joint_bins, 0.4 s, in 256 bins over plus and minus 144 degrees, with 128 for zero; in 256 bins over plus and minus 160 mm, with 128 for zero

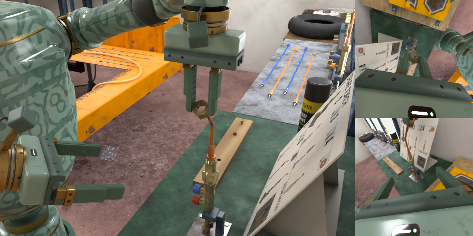R joints 87 71 -85 139 -131 30 -155, 428 -116 286, 54 75 -37, 81 -58 0, 110. L joints 114 -2 -82 45 152 -137 15, 542 7 368, -1 -2 -100, -100 -4 1, 26. Torso joints 374. Base. Camera 719 -432 602, -39 78 -48, 90 44 -1

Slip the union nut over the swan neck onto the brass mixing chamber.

128 128 128 128 128 128 128 255 126 133 129 136 125 131 128 51 128 128 128 128
